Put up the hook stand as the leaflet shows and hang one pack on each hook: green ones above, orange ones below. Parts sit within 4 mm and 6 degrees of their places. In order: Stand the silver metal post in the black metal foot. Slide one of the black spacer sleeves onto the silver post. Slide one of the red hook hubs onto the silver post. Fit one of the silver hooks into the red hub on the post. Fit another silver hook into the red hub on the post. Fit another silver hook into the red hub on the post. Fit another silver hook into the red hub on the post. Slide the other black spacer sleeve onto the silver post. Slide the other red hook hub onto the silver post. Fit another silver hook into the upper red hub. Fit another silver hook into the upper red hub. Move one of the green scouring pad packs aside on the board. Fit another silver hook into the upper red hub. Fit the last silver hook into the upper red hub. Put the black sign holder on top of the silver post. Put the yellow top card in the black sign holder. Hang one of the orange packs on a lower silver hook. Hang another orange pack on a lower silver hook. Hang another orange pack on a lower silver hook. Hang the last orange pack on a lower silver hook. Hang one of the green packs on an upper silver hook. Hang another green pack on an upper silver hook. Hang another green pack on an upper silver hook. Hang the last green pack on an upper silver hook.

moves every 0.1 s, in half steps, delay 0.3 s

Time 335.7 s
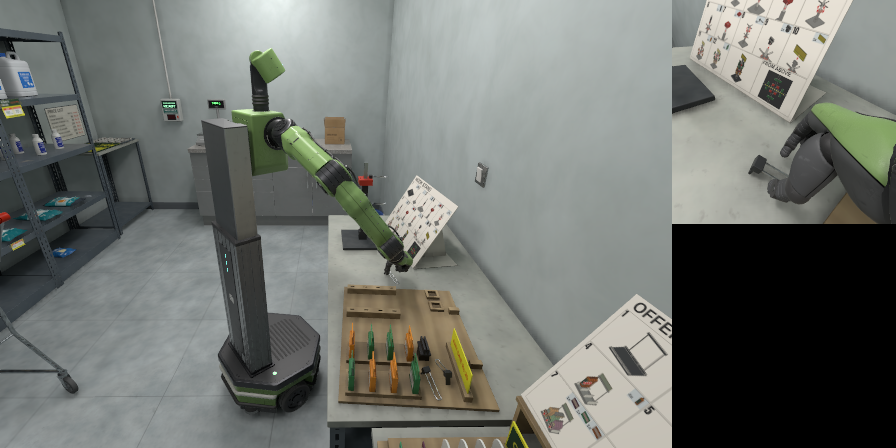C525 R557668526479591535586500551020t515522624i515571626m507544574r490540566e501571500

R491506514500498503500
R493504512
R496502507
hold
hold
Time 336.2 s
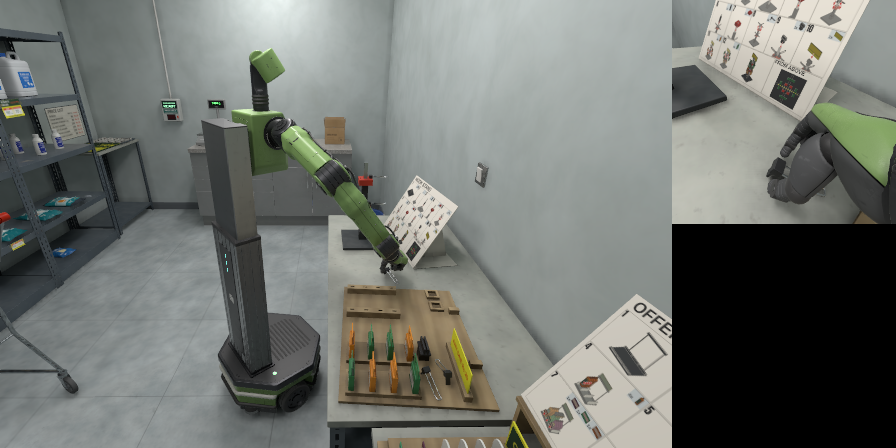C525 R554670531477591535585501552020t515522624i515571626m507544574r490540566e500571500

Rt500504500i500495499
Rt500505500i500494499
hold
Rt500504500i500496500
Rt500504500
Ri500497500
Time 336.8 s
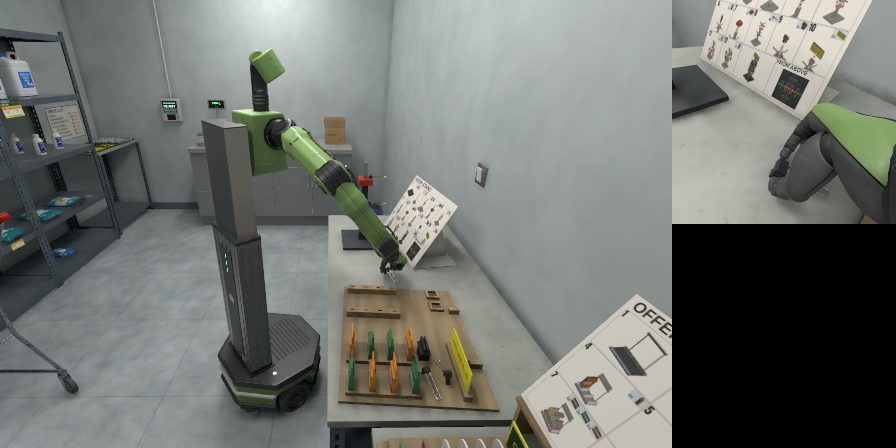C525 R554670531477591535585501552014t515526624i516566625m507544574r490540566e500571500

Rt500504500i500496500
Rt500504500
Ri500496500
Ri500498499
Rt500507497i501492497m500500498r500500498
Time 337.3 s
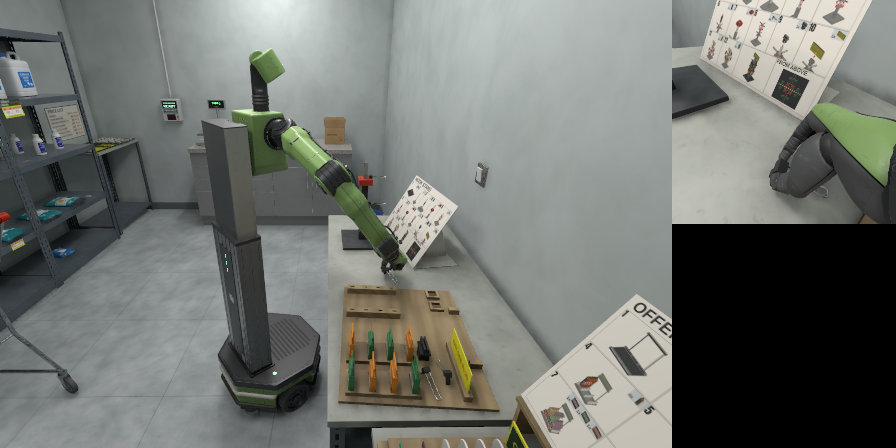C525 R554670531477591535585501552008t515531624i516562625m507544574r490540566e500571500

Rt501513496i502487496m500500497r500500497
Ri502487496
Rt501513496m500500497r500500497
Rt501514496m500500497r500500497
Rm500500497
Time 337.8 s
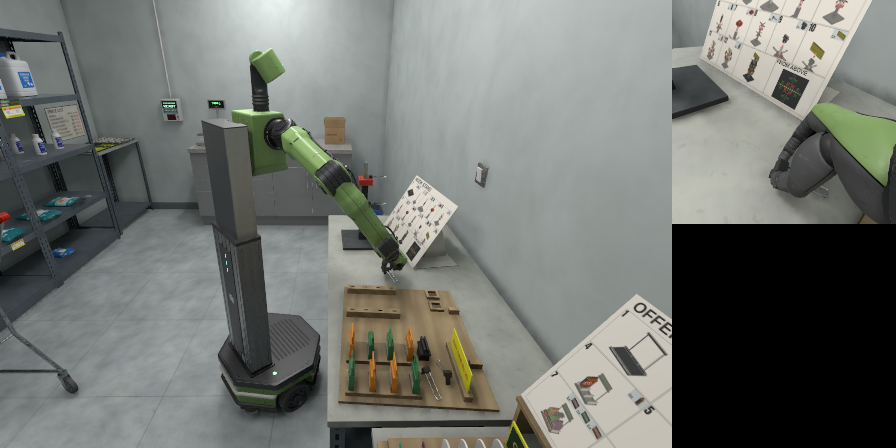C525 R554670531477591535585501552005t515532624i516560625m507544572r490540564e500571500

Rm500500497r500500497
R500498500
R500488500t501513496i502487496m500500497r500501497e498490499
R499472502e498472499
R499458502m500500497e500460500
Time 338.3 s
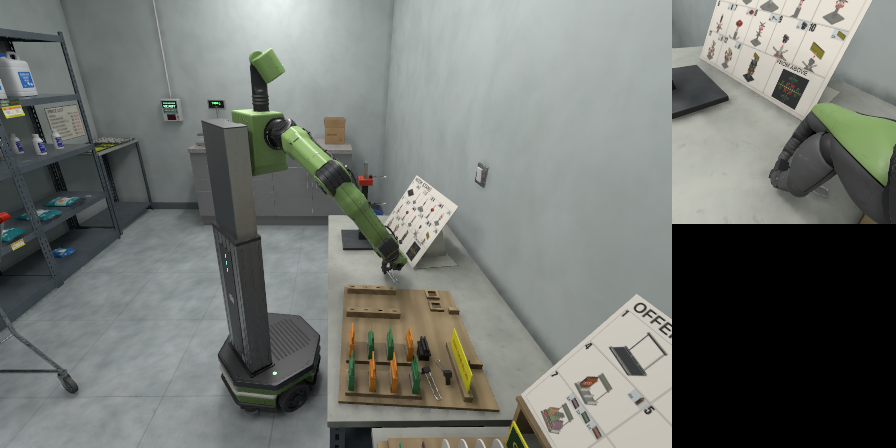C525 R554670531477591535585501552005t515532624i516560625m507544568r490540559e500571500

R497452500m500500497r500501499e500456500
R497454500e500456500
R499464502e498464499
R500482500m500501499r500501499e498482499
hold
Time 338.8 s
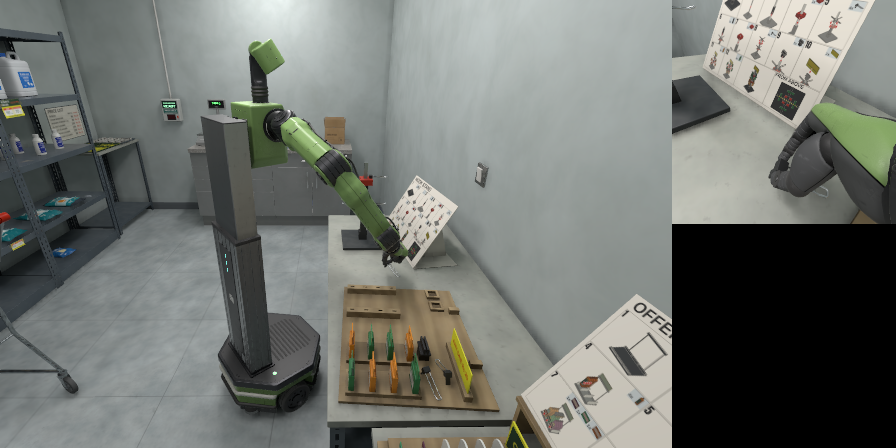C525 R554661531477591535585501552005t515532624i516560625m507544564r490542557e501563500

hold
hold
hold
R508486509500492497500
R519472518501482493500
R531460526501476490500
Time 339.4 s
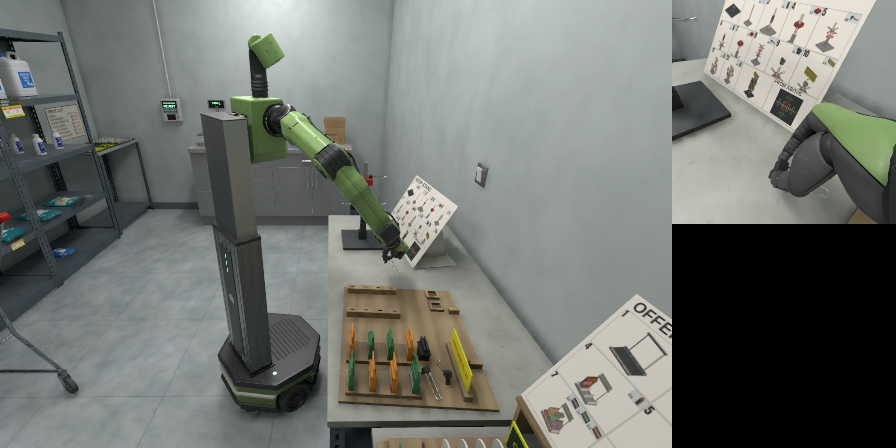C525 R554658531477591535585501552006t515532624i516560625m507545562r490543556e500558500

R534452531502470488500
R531448531500468487500
R528448532500466487500
R527446533501466490500
R527446533501466490500
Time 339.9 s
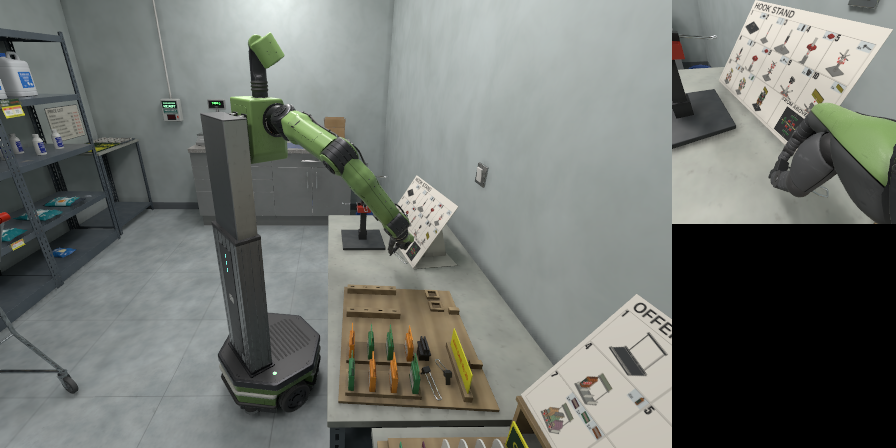C525 R560650536477592532575496566006t515532624i516560625m507545562r490543556e506554503

R526446532502468488500
R524444533502468488500
R520442535501466490500
R519442534501466490500
R517442535501468490500
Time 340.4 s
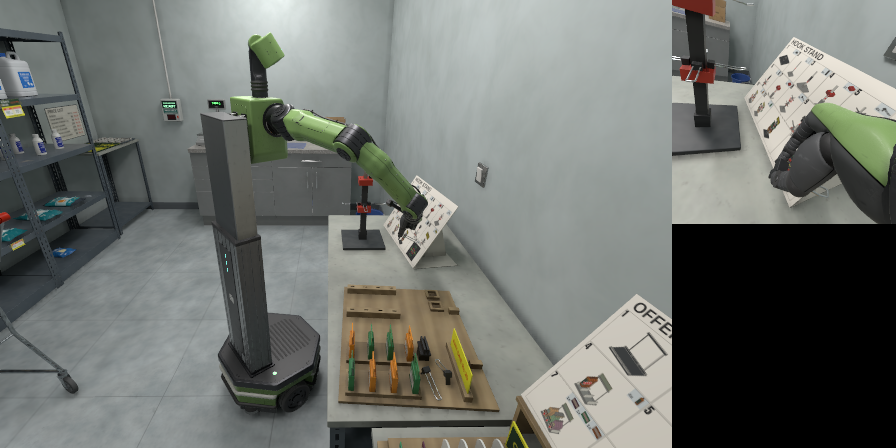C525 R568636544479594525550488586006t515532624i516560625m507545562r490543556e516545509

R516442534501466490500
R513440534501466490500
R512440536501466490500
R510440535501468490500
R509440533502468491500
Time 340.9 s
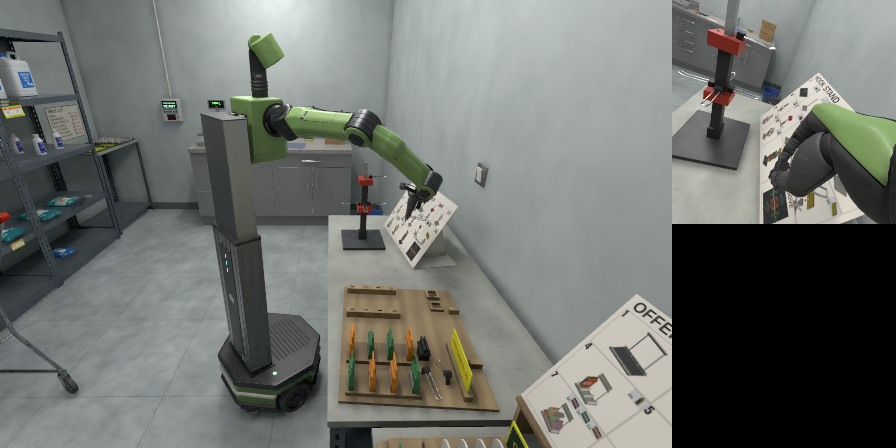C525 R574620554481596519519485597006t515532624i516560625m507545562r490543556e524535517

R504440532502466491500
R501442533501466493500
R502440535499466492500
R500440537499466492500
R495438537500466494500
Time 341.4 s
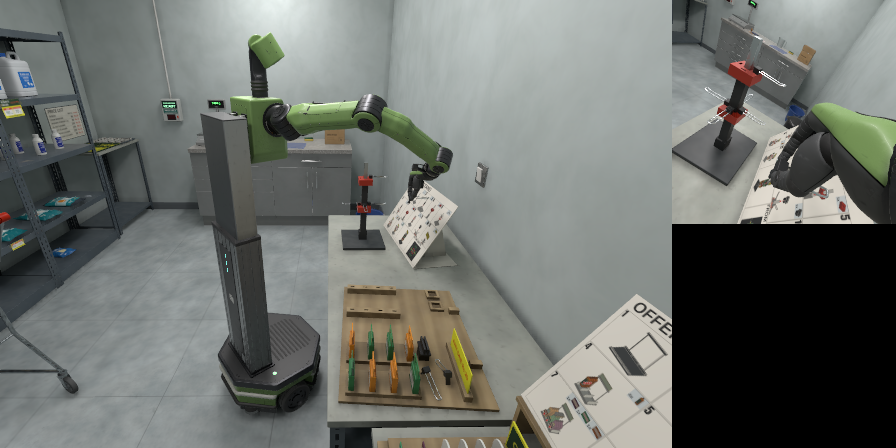C525 R577604563485598515487483598006t515532624i516560625m507545562r490543556e529525527

R493438536500466494500
R492438535500464494500
R490440534500464494500
R490440534501466496500
R487438534500466497500
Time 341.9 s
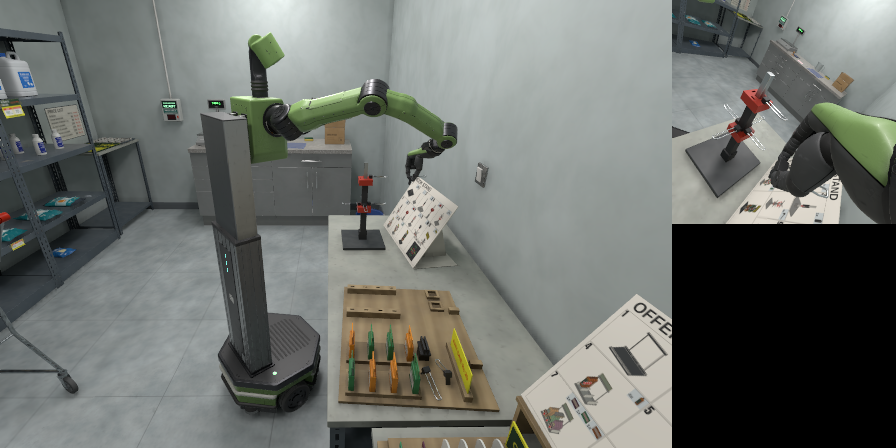C525 R577588573488599510455486588006t515532624i516560625m507545562r490543556e532515538

R485434534500466497500
R485436534500466497500
R485450527498474499500
R489468517497482500500
R494484508500490500500
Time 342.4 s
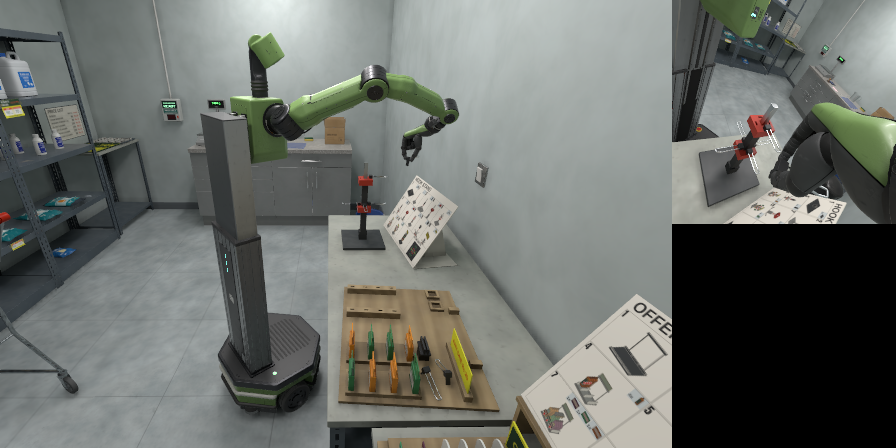C525 R574571582489599506428489569006t515532624i516560625m507545562r490543556e533505550

hold
hold
hold
hold
hold
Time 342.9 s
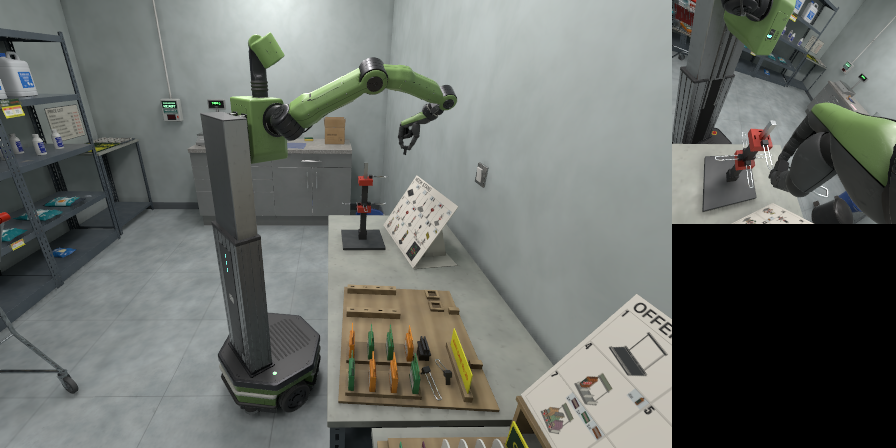C525 R572563587490599503419490557006t515532624i516560625m507545562r490543556e532500556

hold
hold
hold
B499500502
B497500508
B495500516
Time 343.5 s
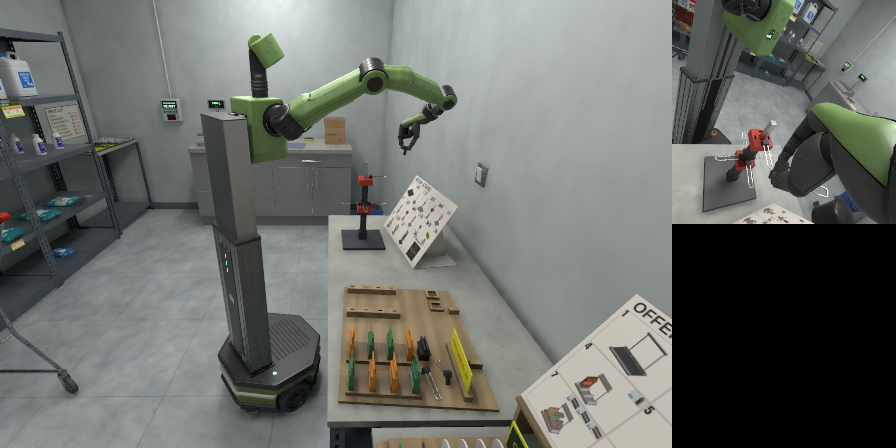C525 R572563586490599503419490557006t515532624i516560625m507545562r490543556e532500556

B492500524
R497500503 B488500532
B485499540
B483499547
B480499552
